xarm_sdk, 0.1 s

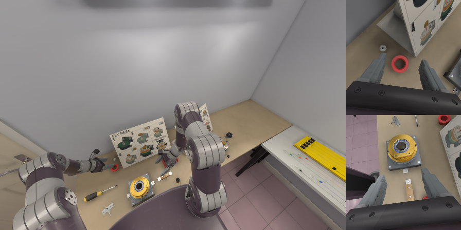R 323 -98 193, 0 66 -75, 100 0 1, 75. L 549 212 124, 29 -51 -81, -86 -51 2, 71. Base. Camera 18 -37 947, 65 -33 -69, -45 -89 0
right.set_servo_cartesian([323.5, -98.4, 193.5, 179.5, -41.0, 90.3])
right.set_gripper_position(676)
left.set_servo_cartesian([549.4, 211.8, 123.9, 178.9, -35.7, -58.9])
left.set_gripper_position(640)
base.move(0.0, 0.0, 0.0)

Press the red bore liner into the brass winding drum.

right.set_servo_cartesian([323.3, -98.4, 193.8, 179.5, -41.1, 90.3])
left.set_servo_cartesian([549.1, 211.7, 121.2, 178.9, -35.7, -58.9])
base.move(0.1, 0.0, 0.0)
